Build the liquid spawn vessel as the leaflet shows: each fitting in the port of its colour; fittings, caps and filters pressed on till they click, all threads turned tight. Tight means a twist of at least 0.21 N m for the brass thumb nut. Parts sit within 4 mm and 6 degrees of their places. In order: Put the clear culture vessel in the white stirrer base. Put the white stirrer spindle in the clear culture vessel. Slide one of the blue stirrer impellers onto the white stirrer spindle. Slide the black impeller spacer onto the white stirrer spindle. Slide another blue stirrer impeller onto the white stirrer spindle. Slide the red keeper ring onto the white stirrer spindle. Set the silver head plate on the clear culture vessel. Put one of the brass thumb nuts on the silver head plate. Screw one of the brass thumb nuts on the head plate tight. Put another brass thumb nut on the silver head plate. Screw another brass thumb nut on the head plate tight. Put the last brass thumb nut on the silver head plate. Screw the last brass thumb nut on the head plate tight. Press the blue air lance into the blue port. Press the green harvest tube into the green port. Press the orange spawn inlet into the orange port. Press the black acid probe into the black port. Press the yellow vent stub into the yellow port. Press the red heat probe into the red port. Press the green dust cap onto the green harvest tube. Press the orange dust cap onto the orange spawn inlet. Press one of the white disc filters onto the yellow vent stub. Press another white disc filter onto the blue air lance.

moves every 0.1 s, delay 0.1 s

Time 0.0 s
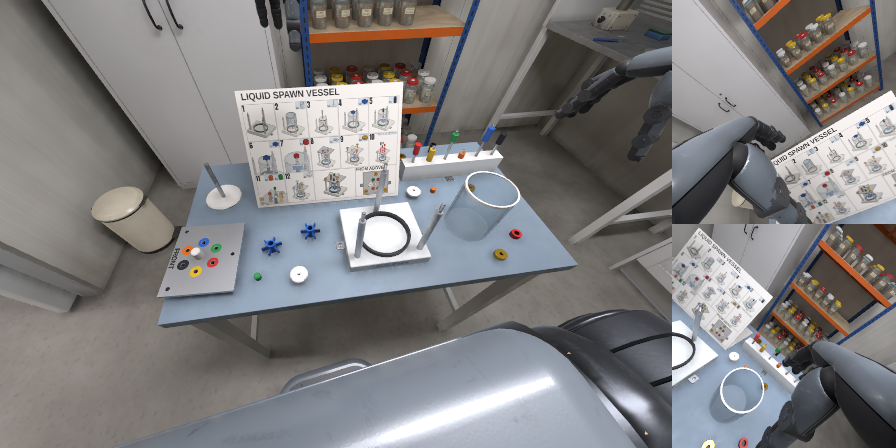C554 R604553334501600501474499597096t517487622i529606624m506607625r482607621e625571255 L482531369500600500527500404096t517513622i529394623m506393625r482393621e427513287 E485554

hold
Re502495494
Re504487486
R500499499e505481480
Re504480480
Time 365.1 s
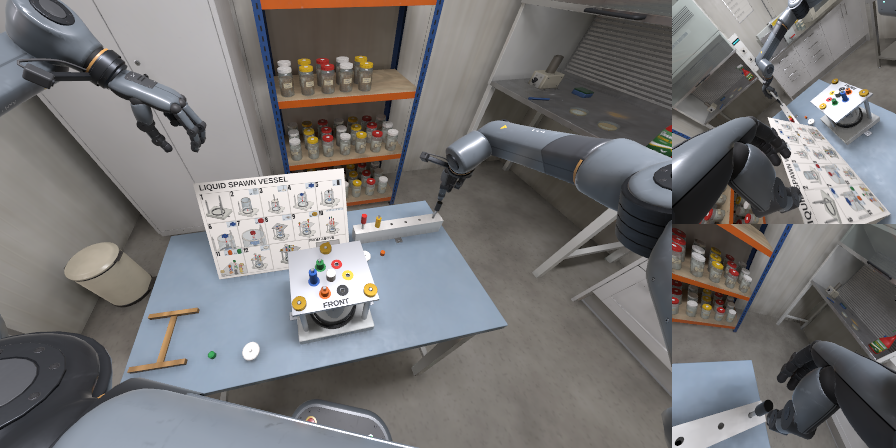C549 R588624396500600500555500583038t517520624i526574625m506574625r487540567e593546293 L418567364500600500402500482040t516482623i526425625m506425625r487460567e386538280 E510548

hold
hold
R500505499t500503500i500497500m500497500
R500511499t500505500i500495500m500495500
R500517499t500506500i499495500m500495500
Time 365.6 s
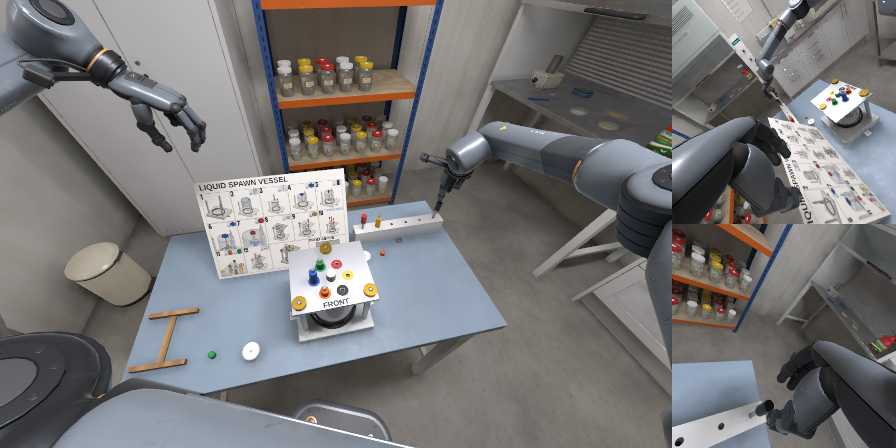C549 R588625395500600500555500583035t517521624i526572625m506573625r487540567e593547293 L418567364500600500402500482040t516482623i526425625m506425625r487460567e386538280 E510548

R500519500t500505500i499495500m500495500
R500517500t500505500i499495500m500495500
R500513500t500505500i499495500m500495500
R500507499t500505500i499494500m500495500
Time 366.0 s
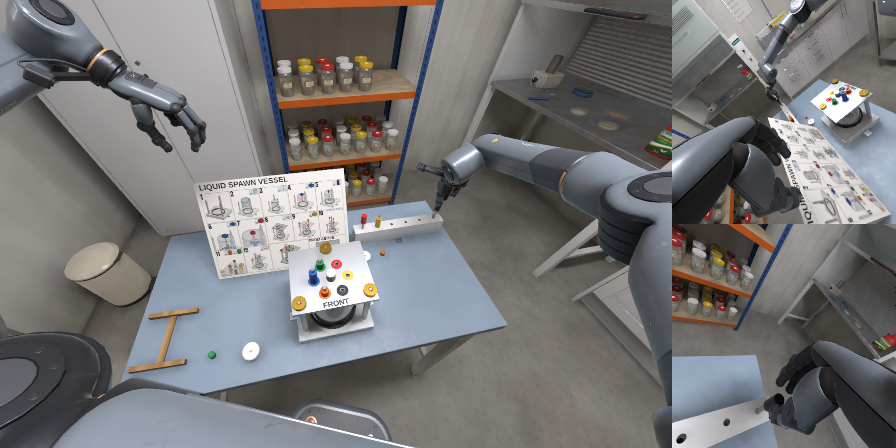C549 R588633395500600500555500583021t517528624i525566625m506566625r487540567e591551294 L418567364500600500402500482040t516482623i526425625m506425625r487460567e386538280 E510548

Rt500505500i499494500m500495500
R500500500t500505500i499494500m500495500
Rt500505500i499494500m500495500
Rt501507498i500496499m500497499
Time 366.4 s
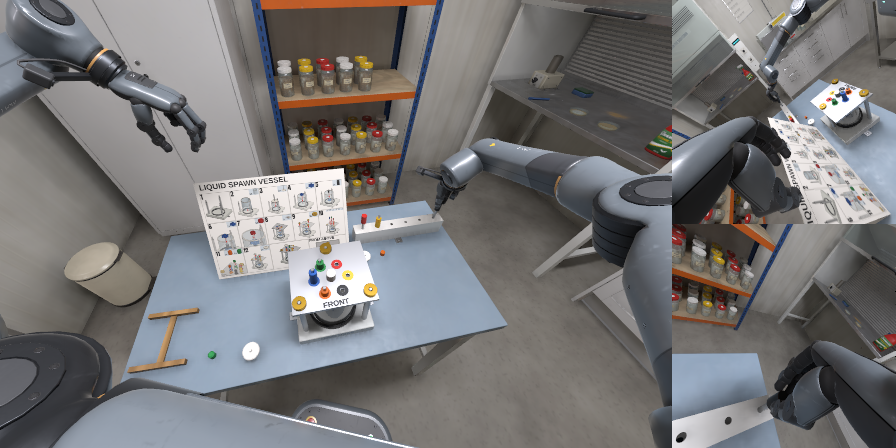C549 R588634395500600500555500583011t517532624i525559625m506560625r487540567e591552294 L418567364500600500402500482040t516482623i526425625m506425625r487460567e386538280 E510548

Rt502521492i499491496m500492496r500500498
Rt504533485i499485493m500486492r500500497
Rt505535483i499482492m500484491r500500497
Ri498482492m500482491r500500497
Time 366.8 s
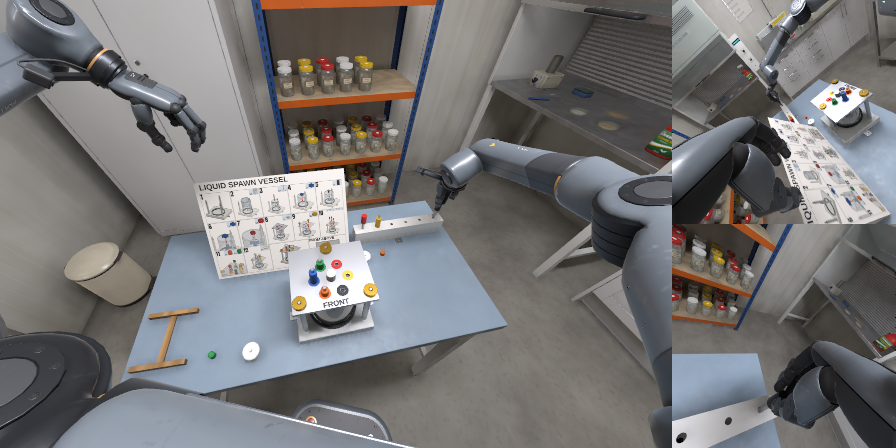C549 R588634395500600500555500583007t517535623i524558625m506560625r487540564e591552294 L418567364500600500402500482040t516482623i526425625m506425625r487460567e386538280 E510548

R500498500r500500497
R500490500r500500497
R500479500r500500497
R500469499
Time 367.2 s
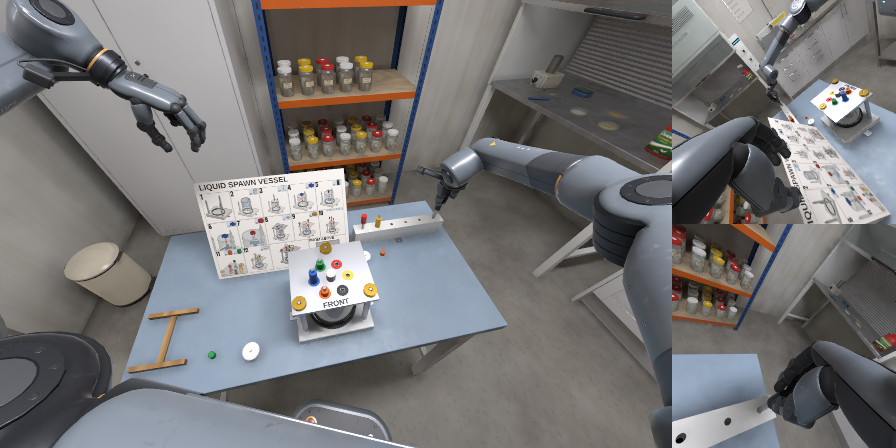C549 R588630395500600500555500583007t517536623i524558625m506560625r487540560e592549294 L418567364500600500402500482040t516482623i526425625m506425625r487460567e386538280 E510548

R500463499r500501497
R496461496
R490461490
R480464479r500501499
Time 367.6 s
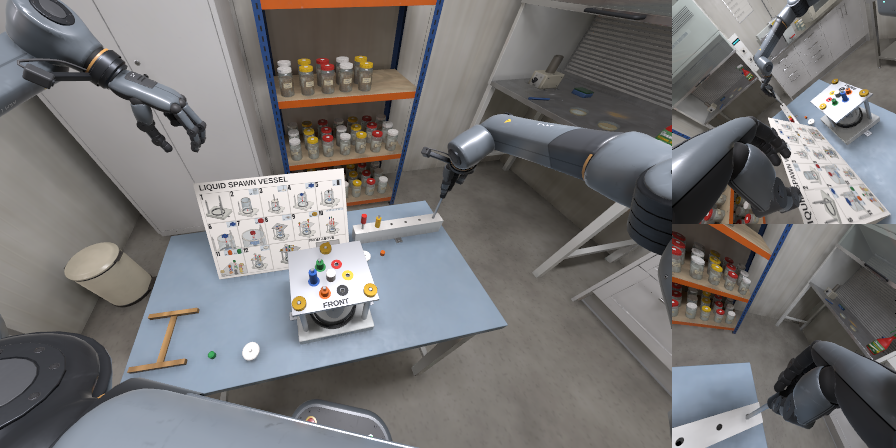C549 R587615394500600501555499583007t517536623i524558625m506560625r487541558e596539291 L418567364500600500402500482040t516482623i526425625m506425625r487460567e386538280 E510548

R470466469
R464470463e506465484
R461472460
R460475460
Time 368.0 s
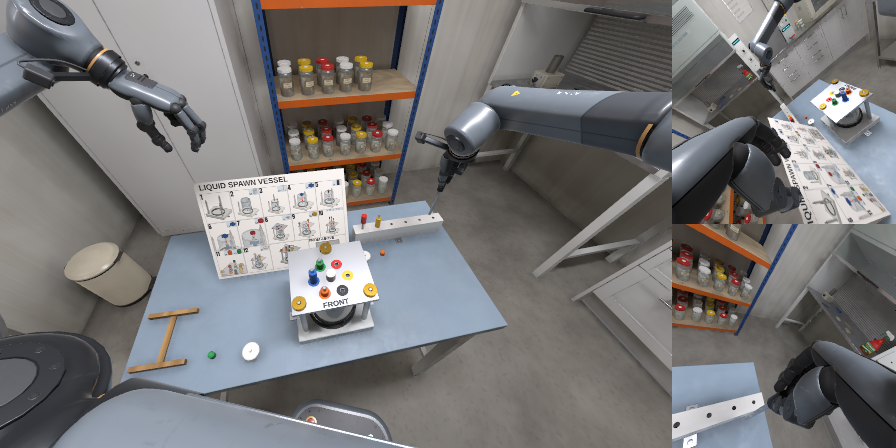C549 R573601381500600501555499583007t517536623i524558625m506560625r487542557e599524283 L418566364500600500402500482040t516482623i526425625m506425625r487460567e386538280 E510548

R460476460
R460478460
R460479459498501500500
R459480459
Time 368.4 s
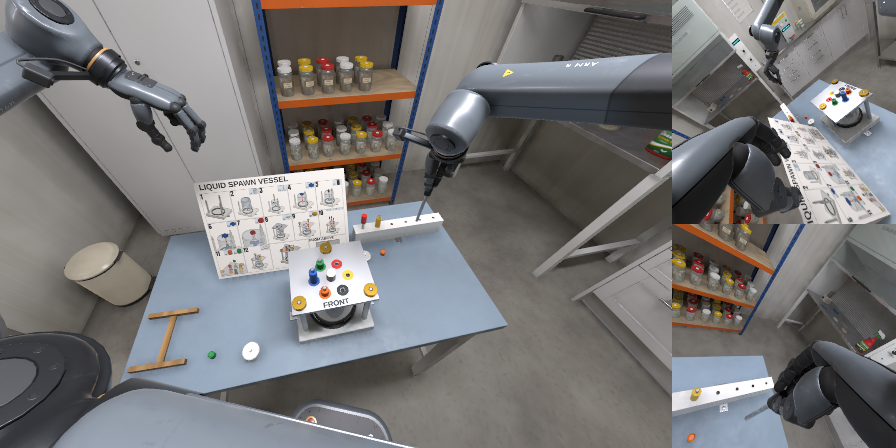C549 R556591363500600501556499583007t517536623i524558625m506560625r487542557e599515278 L418566364500600500402500482040t516482623i526425625m506425625r487460567e386538280 E510548

R458480459499500500500
R458482459e487481497
R458483458
R458485458
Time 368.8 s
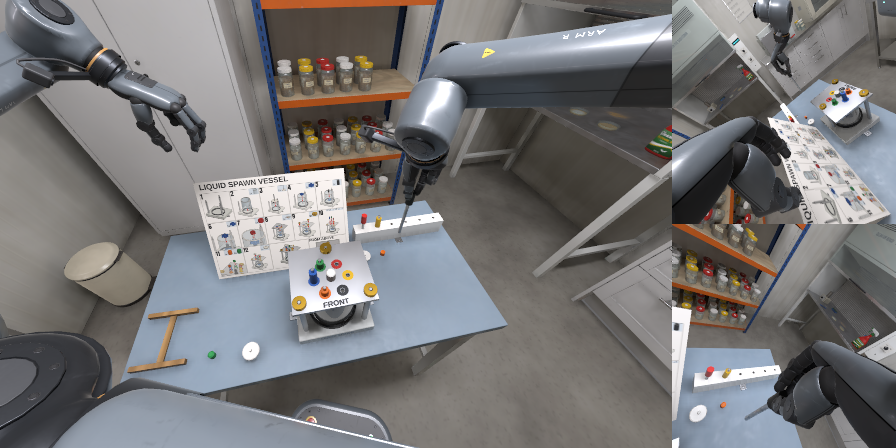C549 R538583345500600501556499583007t517536623i524558625m506560625r487542557e594507277 L418567364500600500402500482040t516482623i526425625m506425625r487460567e386538280 E510548

R458487458
R457489458
R457492457e470485504
R459499459
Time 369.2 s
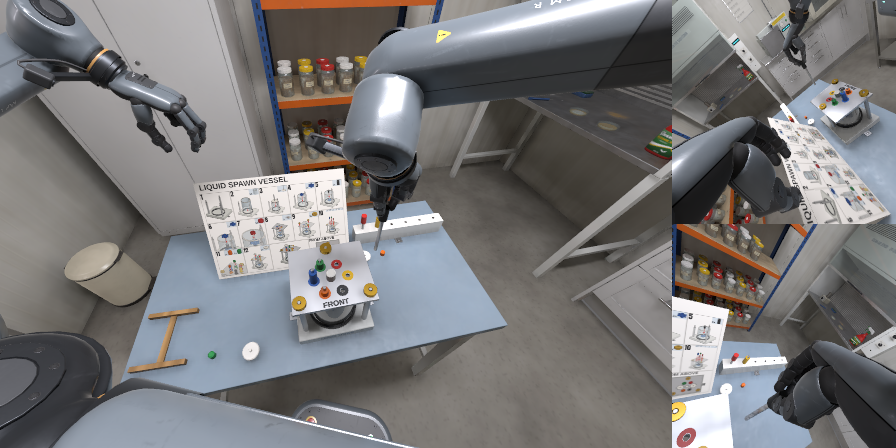C549 R517577324500600501556500583007t517536623i524558625m506560625r487542557e584500278 L418567364500600500402500482040t516482623i526425625m506425625r487460567e386538280 E510548

R462505462
R473513473
R485518485
R494517494
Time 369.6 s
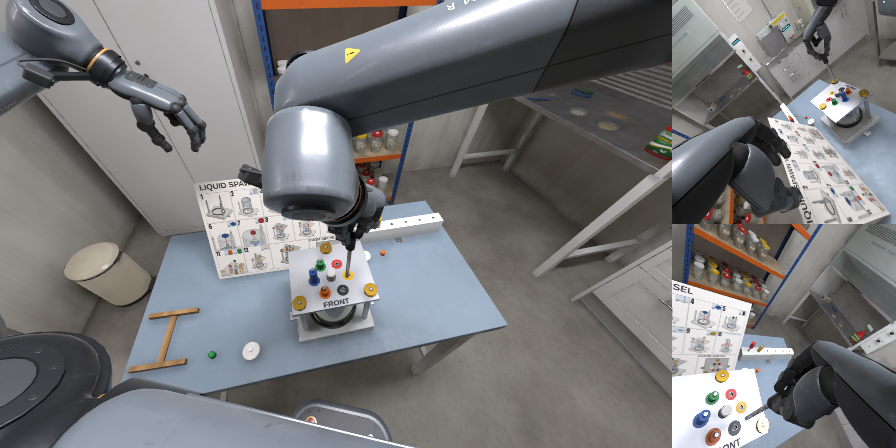C549 R505582312500600501556500583007t517536623i524558625m506560625r487542557e572499282 L418567364500600500402500482040t516482623i526425625m506425625r487460567e386538280 E510548

R499514498
R501510499
R501506499
R500502500
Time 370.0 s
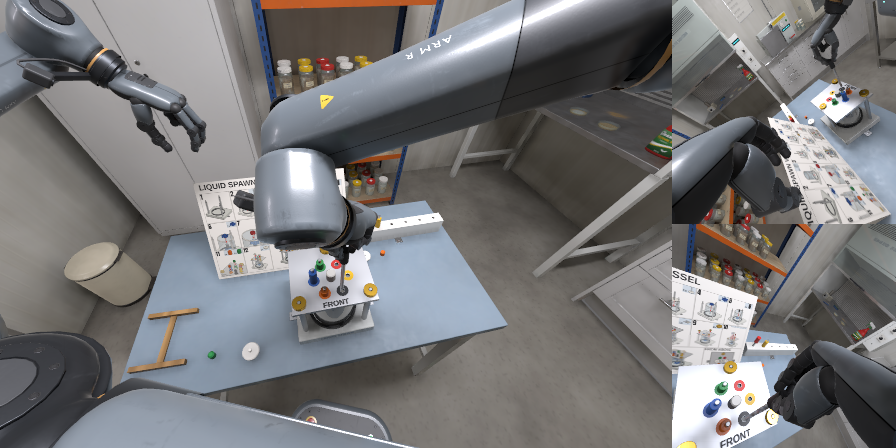C549 R505586311500600500556500583007t517536623i524558625m506560625r487542557e570501284 L418567364500600500402500482040t516482623i526425625m506425625r487460567e386538280 E510548

Rt504532484m500481490r500501499
hold
hold
R500501500501500499500
R499503499502500498500
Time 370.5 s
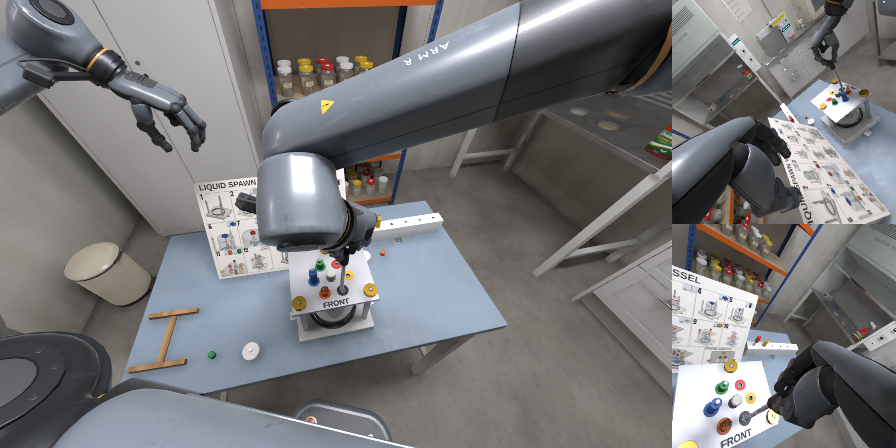C549 R505587311500600500556500583007t517536623i524558624m506560625r486543556e570501284 L418567364500600500402500482040t516482623i526425625m506425625r487460567e386538280 E510548

R499506499
R499508499501500499500
R500510499
R501510499
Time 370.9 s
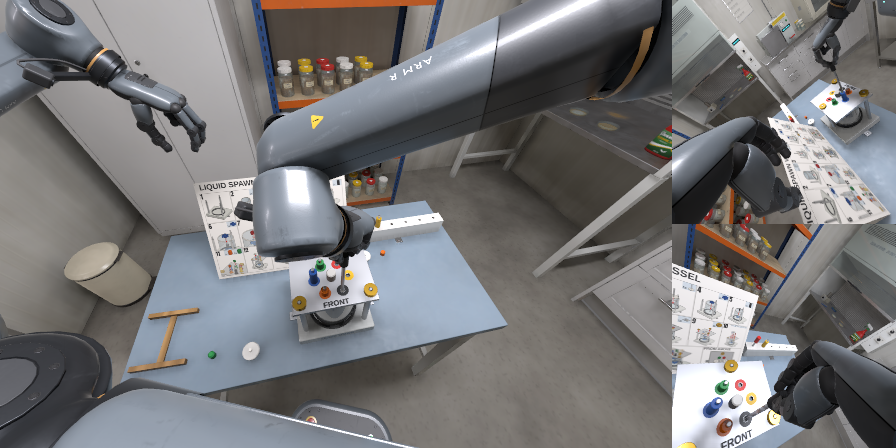C549 R504590311502600502556497583007t517536623i524558624m506560625r486543556e567501285 L418567364500600500402500482040t516482623i526425625m506425625r487460567e386538280 E510548

R501506500
R500502500
hold
hold
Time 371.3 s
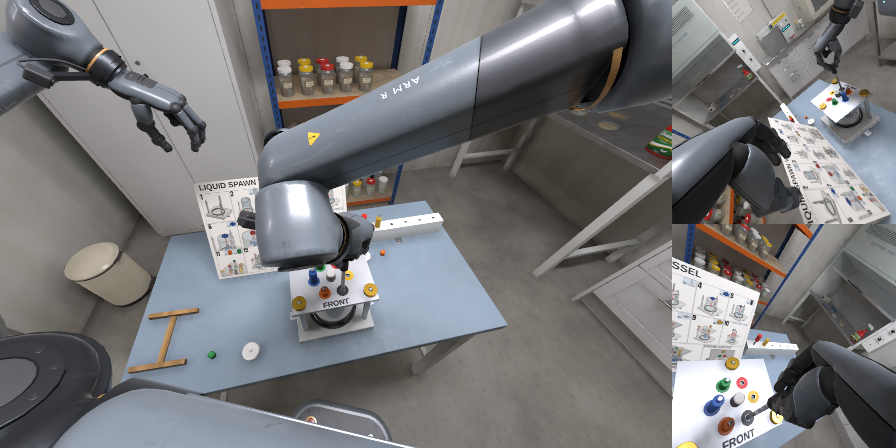C549 R504592311502600502556497583007t517536623i524558624m506560625r486543556e566502286 L418567364500600500402500482040t516482623i526425625m506425625r487460567e386538280 E510548

R500510500
R501521500e491506506
R501528500
R500531500
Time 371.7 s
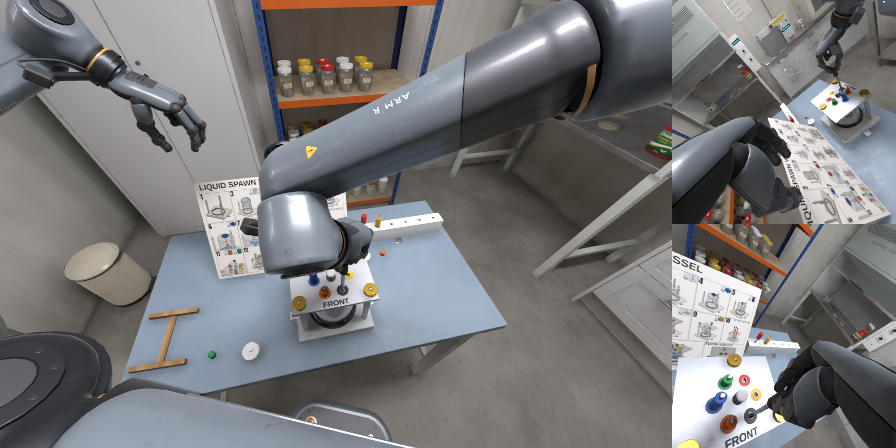C549 R504600311502600502556497583007t517536623i524558624m506560625r486543556e563505288 L418567364500600500402500482040t516482623i526425625m506425625r487460567e386538280 E510548

R500533499
R500532499
R500524500
R500517500
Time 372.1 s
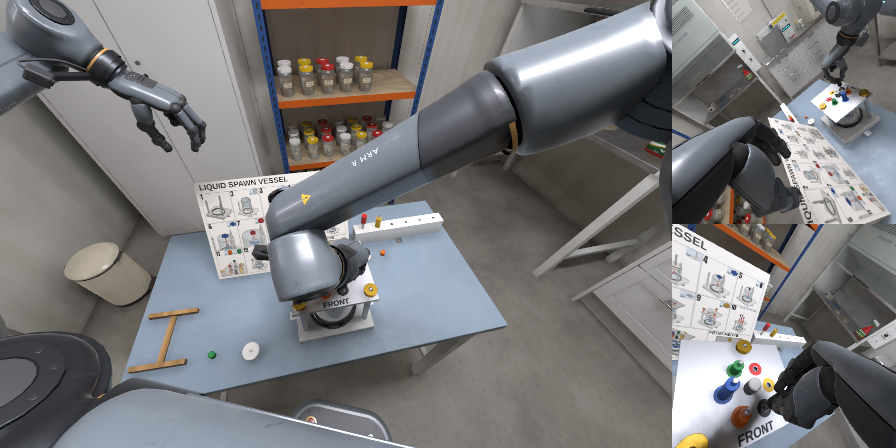C549 R504613311502600502556497583007t517536623i524558624m506560625r486543556e558512293 L418567364500600500402500482040t516482623i526425625m506425625r487460567e386538280 E510548

R501512499
R501511499
R501515499500500500500
R501518500t505534484m500483492
